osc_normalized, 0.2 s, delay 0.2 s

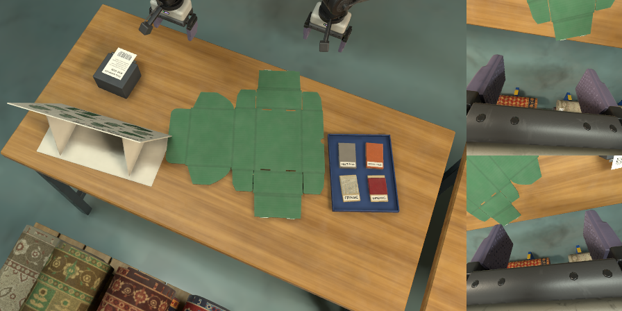R 500 38 412, 0 0 -100, 0 -100 0, 94. L 331 418 369, 0 0 -100, 0 -100 0, 94. Base. Camera 1172 548 1449, -35 -18 -92, -43 90 -1

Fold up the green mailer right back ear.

[0.000, 0.000, 0.000, 0.000, 0.000, 0.000, -1.00, 0.000, 0.000, 0.000, 0.000, 0.000, 0.000, -1.00, -0.012, 0.329, -0.007]
